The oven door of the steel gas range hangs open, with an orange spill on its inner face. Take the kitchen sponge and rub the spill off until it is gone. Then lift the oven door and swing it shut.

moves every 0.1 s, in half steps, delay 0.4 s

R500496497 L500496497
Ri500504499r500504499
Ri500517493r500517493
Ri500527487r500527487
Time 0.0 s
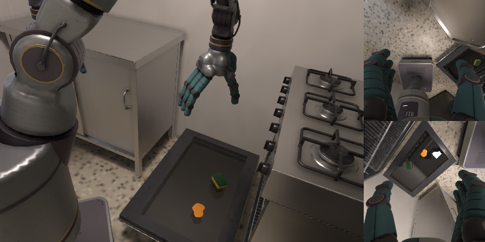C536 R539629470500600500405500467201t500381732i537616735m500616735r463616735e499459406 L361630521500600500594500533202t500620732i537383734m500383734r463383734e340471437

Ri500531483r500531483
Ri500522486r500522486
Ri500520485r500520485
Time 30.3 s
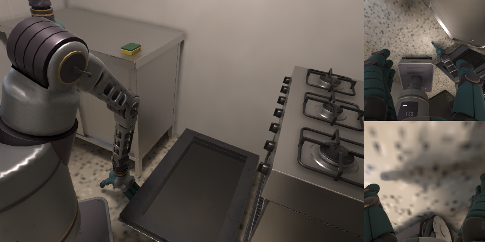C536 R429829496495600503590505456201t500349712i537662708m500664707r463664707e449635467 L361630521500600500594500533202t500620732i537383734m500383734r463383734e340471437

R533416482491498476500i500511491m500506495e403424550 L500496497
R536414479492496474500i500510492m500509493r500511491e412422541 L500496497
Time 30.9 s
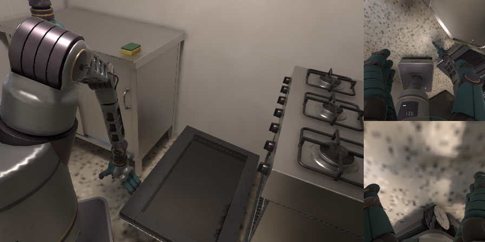C536 R429811499496600502589505454201t500349711i537650718m500650717r463651717e423615485 L361630521500600500594500533202t500620732i537383734m500383734r463383734e340471437

R555396436485494484500e488412529
R563398439486500482500i500510493m500512492r500512492e489416524
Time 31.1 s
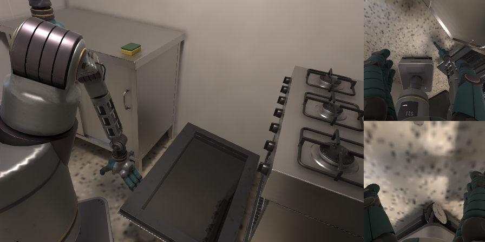C536 R431801500499600503589502455201t500349711i537643722m500643722r463644721e409608487 L361630521500600500594500533202t500620732i537383734m500383734r463383734e340471437

R571396441i500509494m500512493r500512493
R578398439488504483500i500510493m500512493r500512493
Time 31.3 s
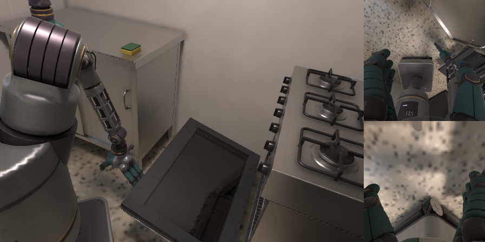C536 R432792499500600503589501454201t500349711i537642723m500642722r463643722e400598490 L361630521500600500594500533202t500620732i537383734m500383734r463383734e340471437

R584402438489506484500
R588404439
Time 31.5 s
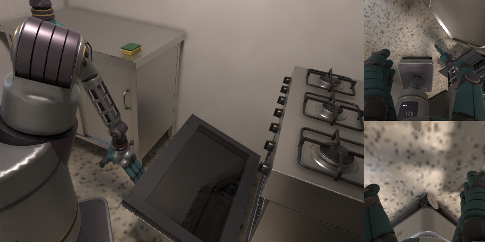C536 R434779496501600502591500458201t500349711i537637727m500636726r463635727e396590492 L361630521500600499594500533202t500620732i537383734m500383734r463383734e341471437

R594406438
R599406437
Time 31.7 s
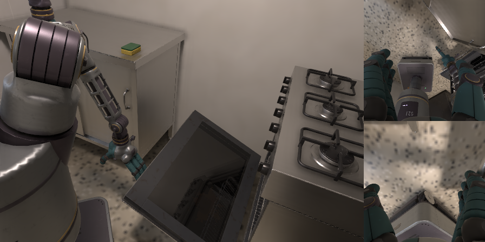C536 R438769494502600501591498459201t500349711i537631730m500630730r463629731e392581494 L361630521500600500594500533202t500620732i537383734m500383734r463383734e340471437

R597406440
R590406447496506499500
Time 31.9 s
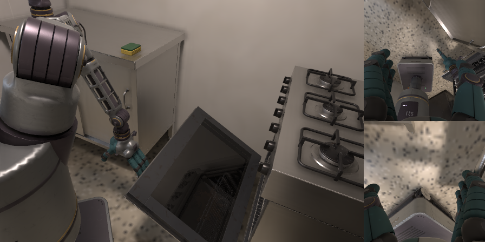C536 R442759492505600499591496460201t500349711i537626732m500624732r463623733e390573495 L361630521500600500594500533202t500620732i537383734m500383734r463383734e340471437

R587414447500506507500
R588416449 L500496497
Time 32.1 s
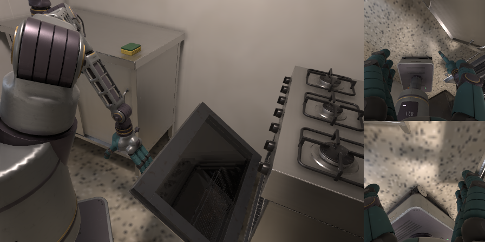C536 R448750488507600498591493459201t500349711i537628731m500626732r463625732e390566496 L361630521500600500594500533202t500620732i537383734m500383734r463383734e340471437

R586416452503504510500i500512492m500512493r500512493
R582414454502504507500i500512492m500512492r500512492
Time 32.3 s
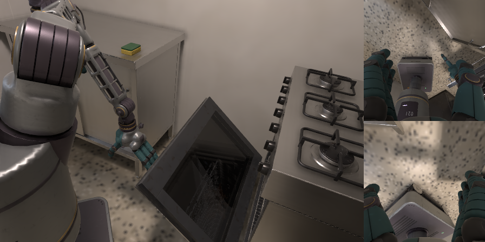C536 R455740484510599497590489459201t500349711i537635727m500633728r463633729e390559496 L361630521500600500594500533202t500620732i537383734m500383734r463383734e341471437

R583416452501504506500i500512492m500512492r500512492
R586420452501504506500i500512492m500512492e582456511 L500496497
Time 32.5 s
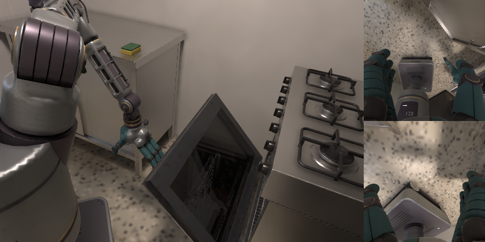C536 R462732481509600496590491458201t500348711i537638726m500637726r463637726e393553497 L361630521500600500594500533202t500620732i537383734m500383734r463383734e341471437

R589422451501504506500i500511492m500512492r500510493e584462508
R586426452i500511492m500511492 L500496497
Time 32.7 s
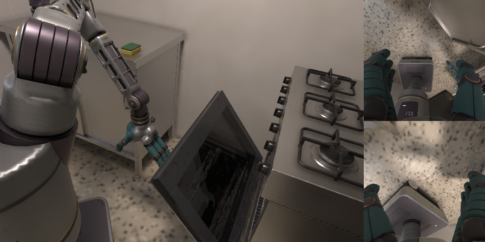C536 R469724477506600498590494458201t500348711i537640724m500640724r463641724e399549499 L361630521500600500594500533202t500620732i537383734m500383734r463383734e341471437

R589430451500504503500
R589434451500502503500
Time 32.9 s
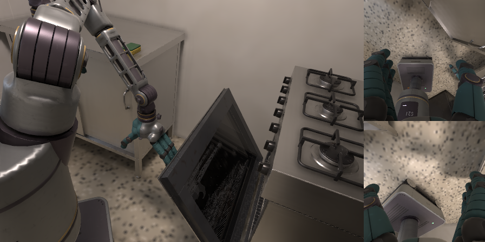C536 R476716474504600499591496458201t500348711i537644721m500644722r463645722e406544500 L361630521500600500594500533202t500620732i537383734m500383734r463383734e340471437

R593436449500504503500
R593438449500504503500i500507494r500504496
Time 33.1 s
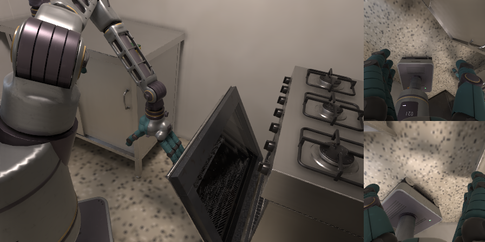C536 R484709470502600500590498457201t500348711i537647719m500649719r463649719e413540501 L361630521500600500594500533202t500620732i537383734m500383734r463383734e340471437

R594442448500504503500m500504496e590484490
R596448449500504503500i500507494m500504496e590492487
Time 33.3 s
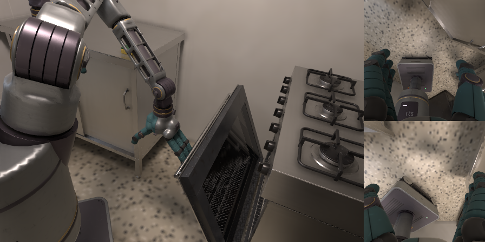C536 R492702466500600500591500457201t500348711i537651717m500651717r463651718e421536501 L361630521500600500594500533202t500620732i537383734m500383734r463383734e340471437

R592454451500504503500i500510492m500505496r500507494e589494484
R586458455502502501500i500511491m500509493r500510492e583496482
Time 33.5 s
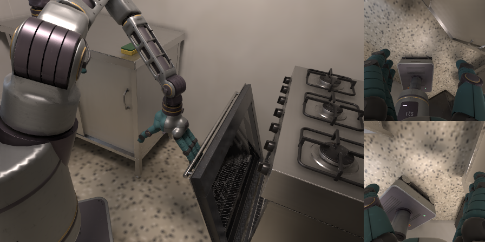C536 R499698463499600501591501458201t500348711i537652717m500652717r463651717e430533501 L361630521500600500594500533202t500620732i537383734m500383734r463383734e340471437

R577464457502502501500i500511491m500511491r500511491e572500484
R572470461e562504484
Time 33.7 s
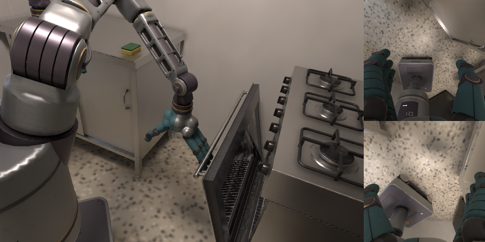C536 R510691457497600501590503457201t500348711i537653715m500653715r463652716e439530500 L361630521500600500594500533202t500620732i537383734m500383734r463383734e340471437

R564474465500502500500e554506485
R558478469i500504496m500503497r500506495e545508486
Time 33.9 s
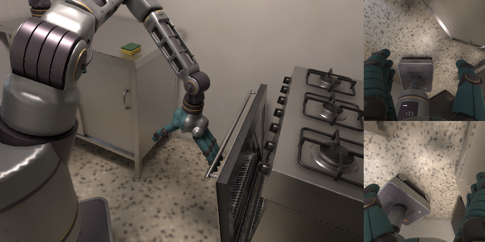C536 R518687453495600502590505457201t500348711i537657712m500656713r463654714e449529498 L361630521500600500594500533202t500620732i537383734m500383734r463383734e340471437

R549482474501502498500i500504496m500502497r500505495e540508487
R541486478i500501499m500500499e533510490
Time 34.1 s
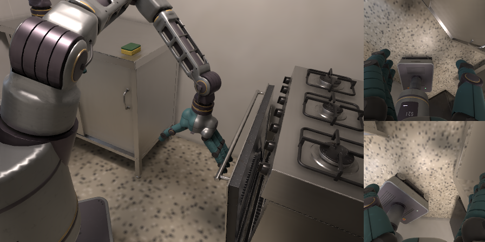C536 R526684449493600503590507457201t500348711i537664707m500662708r463660710e457529496 L361630521500600500594500533202t500620732i537383734m500383734r463383734e340471437

R536488479500500500500i500499501m500499501r500499501
R532490481r500498502
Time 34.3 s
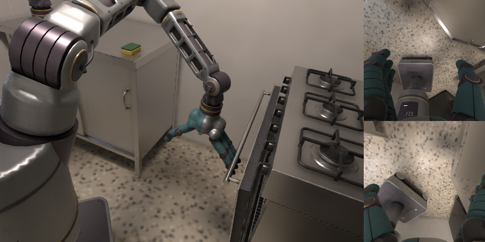C536 R531683447493600503590508457201t500348711i537666705m500664707r463662708e464529494 L361630521500600500594500533202t500620732i537383734m500383734r463383734e340471437

R521492488
Ri500499501
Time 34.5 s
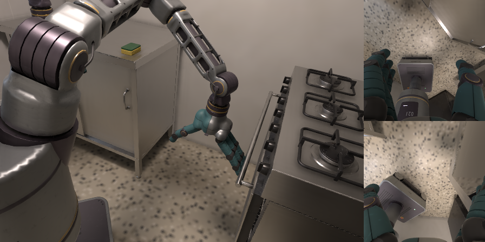C536 R536681444492600503590508456201t500348711i537668702m500665705r463666704e469529493 L361630521500600500594500533202t500620732i537383734m500383734r463383734e340471437

Ri500501499r500499500
Ri500503497
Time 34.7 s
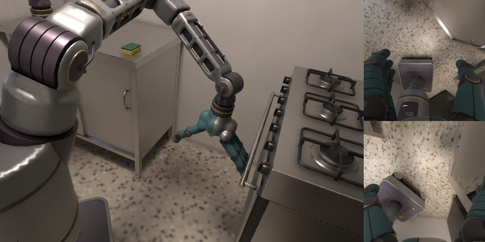C536 R541680442492600504590509457201t500348711i537668703m500665705r463666704e472530492 L361630521500600500594500533202t500620732i537383734m500383734r463383734e340471437

R497494500r500502498
R481492508m500501499r500502498
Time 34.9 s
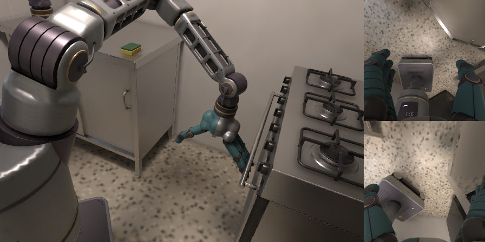C536 R543680441491600504590509457201t500348711i537667704m500664706r463663707e474530491 L361630521500600500594500533202t500620732i537383734m500383734r463383734e340471437

R460488517r500501500
R437486528e438480519
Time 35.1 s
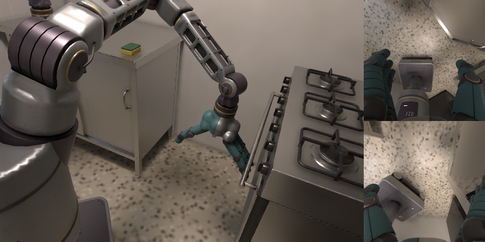C536 R543680441492600504590509457201t500348711i537667704m500663707r463662708e475530491 L361630521500600500594500533202t500620732i537383734m500383734r463383734e340471437

R426486535i500499501r500501500e427478521
R418486539i500498502e421476519
